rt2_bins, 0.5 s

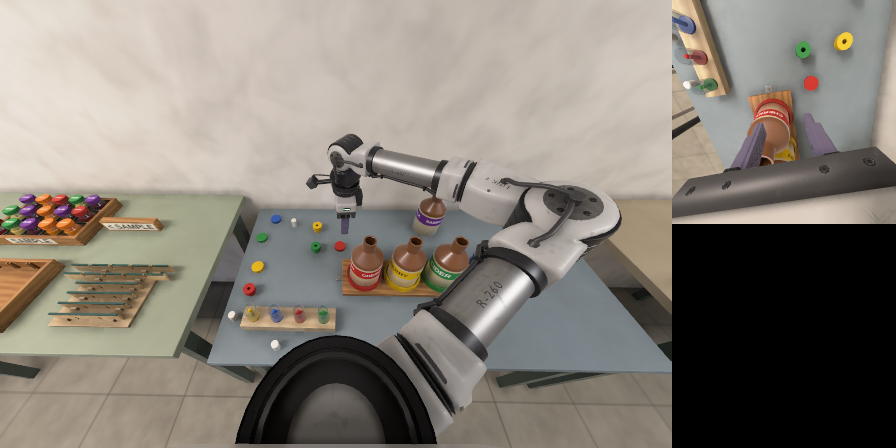R 691 -22 980, 0 0 -100, 100 5 0, 52. Base. Head 0 48. Camera 249 0 1463, 67 0 -74, 0 -100 0

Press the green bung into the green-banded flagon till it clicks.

0 160 177 59 128 128 128 127 128 128 128 128 128
